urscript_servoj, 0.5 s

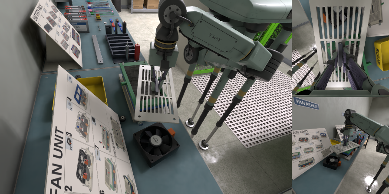R joints -93 111 62 105 61 109 -92, 560 236 157, 0 -1 -100, 94 -34 1, 11. Torso joints 566. Base. Camera 768 625 513, -29 -65 -70, -94 31 9
servoj([-1.6275, 1.9290, 1.0811, 1.8267, 1.0642, 1.9093, -1.6003])
rq_move(231)
set_torso([0.566])
set_base([0.000, 0.000, 0.0000])

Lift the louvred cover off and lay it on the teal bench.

servoj([-1.7333, 1.9260, 1.2083, 1.5632, 1.1911, 1.9108, -0.7962])
rq_move(255)
set_torso([0.567])
